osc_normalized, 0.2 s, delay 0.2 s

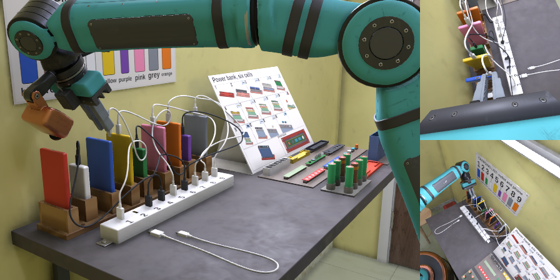R 737 299 206, 10 -55 -83, -98 -18 0, 11. Base. Camera -55 753 384, 71 -67 -23, -69 -73 -1

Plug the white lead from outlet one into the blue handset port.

[0.103, 0.018, 0.003, 0.000, 0.000, 0.000, 1.00, 0.000, 0.000, 0.000]
